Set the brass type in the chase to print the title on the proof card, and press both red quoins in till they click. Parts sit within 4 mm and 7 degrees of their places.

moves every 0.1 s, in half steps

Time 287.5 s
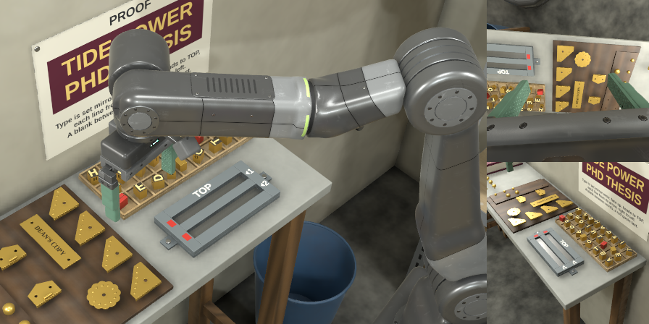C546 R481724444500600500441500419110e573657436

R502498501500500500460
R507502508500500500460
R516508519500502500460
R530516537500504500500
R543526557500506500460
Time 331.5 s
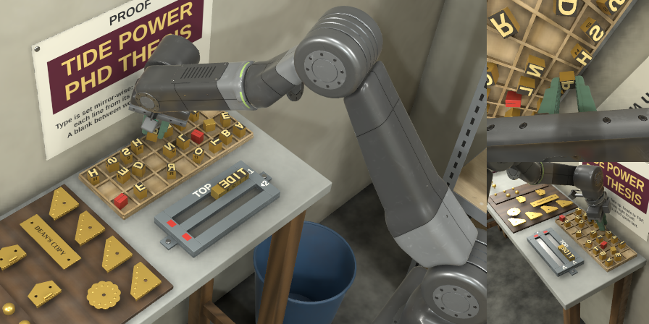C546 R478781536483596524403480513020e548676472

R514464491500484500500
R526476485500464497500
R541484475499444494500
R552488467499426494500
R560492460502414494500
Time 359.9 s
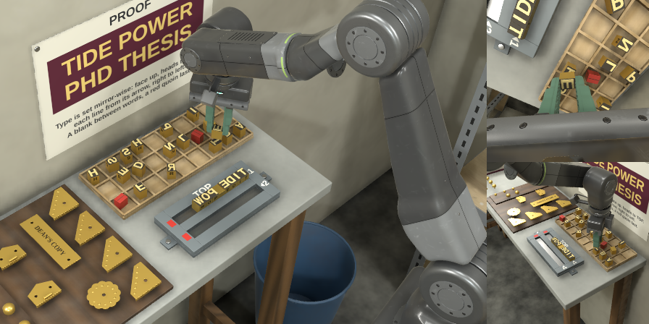C546 R509776532500600500400500509020e562668475

R487500440500404500500
R487498440500406500500
R486498442500406500500
R486498442498404499500
R487498443500404500500
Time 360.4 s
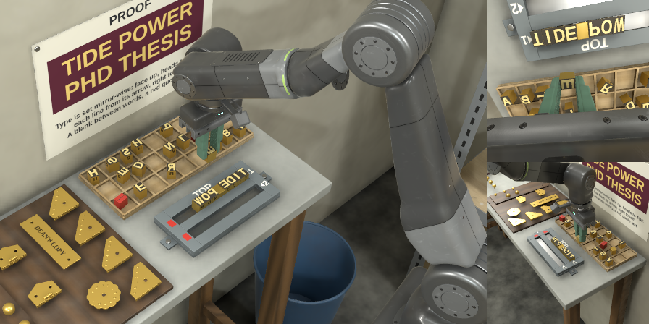C546 R505776517500600500430500429020e563665467

R489498442500406500500
R487498440500406500500
R487498440500404500500
R486498442499404502500
R489498442497406500500
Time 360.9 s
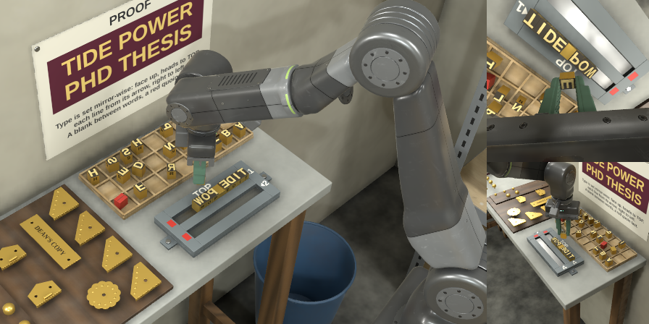C546 R501776501500600500511500401020e563663459

R489500444498408499500
R489504447500414500500
R491508456500428500500
R494508468500450500500
R496506482499470502500
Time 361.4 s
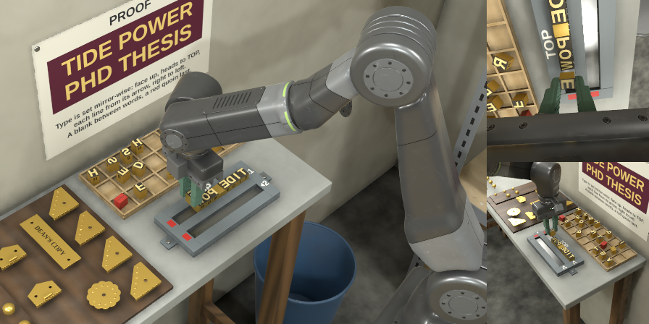C546 R498778490500600500568500426020e562663454

R500502493
R503500500500496500500
R503498500
hold
hold
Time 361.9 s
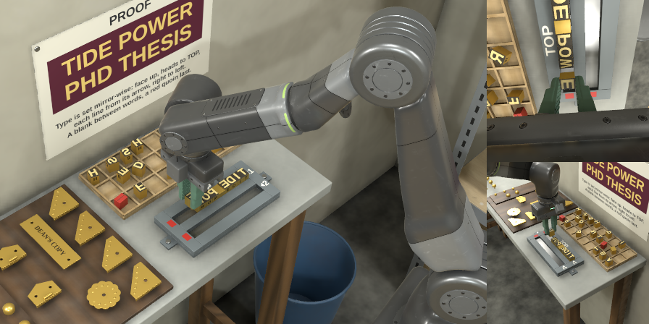C546 R498778489500600500571500429020e562663454

R503512500
R503526500
R503530500
R503524500
R506514502
